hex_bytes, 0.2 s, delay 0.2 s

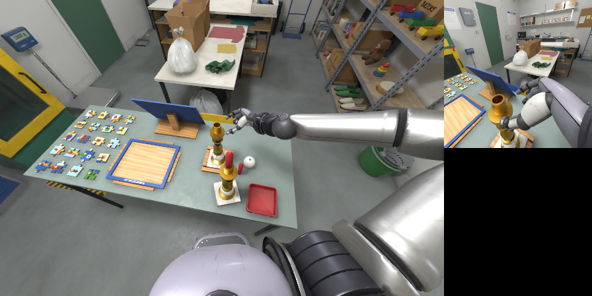R 22 407 368, -79 61 0, 0 0 100, 37, tips 12 6 104, 13 73 105, 5 36 62, -8 34 55. Base. Head -5 57. Camera 680, 0 83 55, 100 0 0

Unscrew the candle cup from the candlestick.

85280A8E98008008009FC8017E87FE8007EB800800800800800800800800800800800800
